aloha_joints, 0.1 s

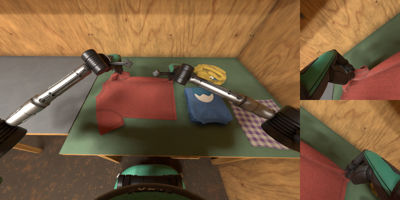R joints 63 40 -65 106 14 -70 68, 615 -118 853, 31 -1 -95, 95 -5 31, 0, tips 15 38 125, 22 50 126, 5 50 125, -12 47 122, -28 49 109. L joints 56 45 -49 111 21 -70 53, 612 161 904, 32 -1 -95, -95 2 -32, 0, tips 14 -38 125, 21 -51 126, 3 -48 124, -12 -47 122, -27 -49 109. Torso joints 205. Base. Head 0 43. Camera 156 0 1244, 60 0 -80, 0 -100 0
[0.976, 0.787, -0.855, 1.945, 0.373, -1.216, 0.918, 0.00, 0.014, -0.038, 0.125, 0.021, -0.051, 0.126, 0.003, -0.048, 0.124, -0.012, -0.047, 0.122, -0.027, -0.049, 0.109, 1.098, 0.705, -1.143, 1.851, 0.237, -1.225, 1.185, 0.00, 0.015, 0.038, 0.125, 0.022, 0.050, 0.126, 0.005, 0.050, 0.125, -0.012, 0.047, 0.122, -0.028, 0.049, 0.109, 0.205, 0.000, 0.000, 0.000, -0.001, 0.749]

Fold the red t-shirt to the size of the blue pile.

[0.880, 0.848, -0.857, 2.042, 0.256, -1.170, 1.003, 0.00, 0.019, -0.070, 0.110, 0.019, -0.032, 0.117, 0.004, -0.041, 0.121, -0.012, -0.048, 0.122, -0.027, -0.050, 0.109, 1.060, 0.724, -1.159, 1.890, 0.132, -1.210, 1.239, 0.00, 0.019, 0.071, 0.108, 0.018, 0.031, 0.117, 0.005, 0.042, 0.120, -0.012, 0.048, 0.122, -0.028, 0.049, 0.109, 0.205, 0.000, 0.000, 0.000, -0.003, 0.750]
